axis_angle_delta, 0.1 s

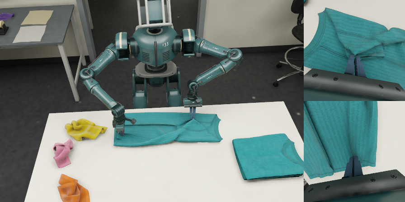R 515 -231 843, -1 0 -100, 100 0 -1, 2. L 422 213 861, 43 0 -90, 1 -100 0, 5. Base. Camera 1667 -27 2281, -70 -1 -71, 3 100 -4

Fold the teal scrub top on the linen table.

right position: 0.2 -0.1 0.4; gripper: 0.2
left position: 0.0 0.0 0.0; rotation: -0.30 0.18 0.94 0.1; gripper: 0.0
base: 0.0 0.0 0.0
